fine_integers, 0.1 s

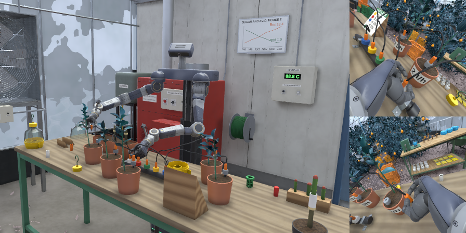R 687 -249 193, 22 81 -54, 97 -26 0, 2, tips 18 34 106, 18 58 108, 6 46 62, -10 44 56, -22 42 51. L 693 130 91, 77 -44 -46, -49 -87 0, 12, tips 17 -28 107, 17 -67 107, 7 -44 70, -10 -41 62, -21 -40 57. Base. Camera 1783 1368 624, -76 -62 -18, -64 77 3
68710,-24869,19305,-18538,-14266,-10116,231,1753,3424,10600,1849,5753,10763,638,4557,6249,-1012,4364,5551,-2226,4199,5072,69262,13036,9076,23967,-6287,14525,1243,1743,-2772,10720,1735,-6659,10723,660,-4370,6967,-1008,-4075,6237,-2141,-3967,5675,0,0,0

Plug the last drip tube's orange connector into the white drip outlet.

68717,-24865,19277,-18538,-14268,-10118,0,1854,4443,10170,2034,4577,9982,641,4572,6172,-1027,4368,5465,-2188,4193,5096,68617,13440,9398,23958,-6278,14533,1471,1743,-2672,10620,1735,-6759,10723,660,-4370,7467,-978,-4041,6392,-2138,-3955,5837,4,1,-1
